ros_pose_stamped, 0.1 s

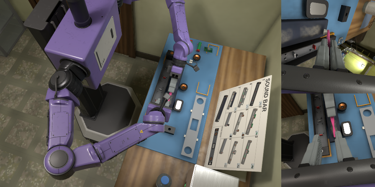R 427 -130 195, 0 72 -69, 100 0 0, 30. L 442 -6 105, 0 -75 -66, 0 -66 75, 6. Base. Camera 486 -544 1160, -16 40 -90, 95 31 -2
right_pose: {position: {x: 0.4271, y: -0.1304, z: 0.1949}, orientation: {x: -0.651, y: -0.650, z: -0.278, w: 0.277}}
right_gripper: {position: 0.0301}
left_pose: {position: {x: 0.4421, y: -0.0062, z: 0.1048}, orientation: {x: 0.912, y: -0.001, z: -0.002, w: 0.411}}
left_gripper: {position: 0.0062}
base: {forward: 0.0000, left: 0.0000, turn_left: 0.000}

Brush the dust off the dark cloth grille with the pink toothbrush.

right_pose: {position: {x: 0.4266, y: -0.1293, z: 0.1952}, orientation: {x: -0.651, y: -0.650, z: -0.278, w: 0.277}}
left_pose: {position: {x: 0.4427, y: 0.0270, z: 0.0936}, orientation: {x: 0.911, y: 0.001, z: 0.000, w: 0.413}}
left_gripper: {position: 0.0000}
